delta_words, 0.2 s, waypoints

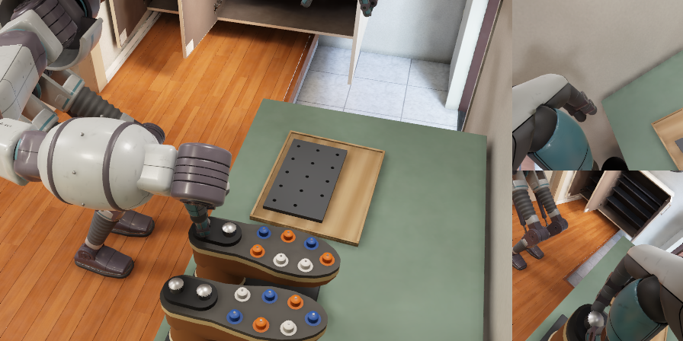R -97 857 774, 0 100 -1, 5 1 100, 8, tips 18 36 153, 25 74 154, 9 54 84. L 186 706 1304, 0 100 0, -97 0 26, 119, tips 22 14 152, 30 -130 154, 6 -130 154. Base. Camera 1052, 0 69 73, 100 0 0

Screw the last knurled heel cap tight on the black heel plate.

R right 1 near 2 cw 28 tipright 1 close 8t505517496i502486496m500500497 L right 0 B500500500
